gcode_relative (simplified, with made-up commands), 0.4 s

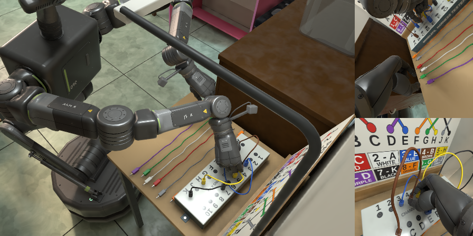R 725 -51 76, 37 14 -92, 35 -94 0, 0, tips 15 35 125, 17 57 126, 6 44 67, -9 40 59, -21 40 53. L 523 150 98, 8 25 -97, -96 29 0, 8, tips 15 -31 124, 16 -64 126, 6 -44 74, -10 -40 66, -22 -39 60. Base. Camera 714 -543 900, -24 57 -79, 92 39 0

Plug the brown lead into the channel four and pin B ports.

T1 G91 G1 X-1.9 Y-0.5 Z-8.9
T1 M100 (thumb) 2.1 15.3 -8.2
T1 M100 (index) 2.5 -14.0 -8.2
T1 M100 (middle) 0.0 1.2 -3.4
T1 M100 (ring) -0.9 1.1 -0.9
T1 M100 (little) -0.3 0.8 -1.0
T2 G91 G1 X0.0 Y0.0 Z0.0 A0.0 B0.0 C0.0 S8.1
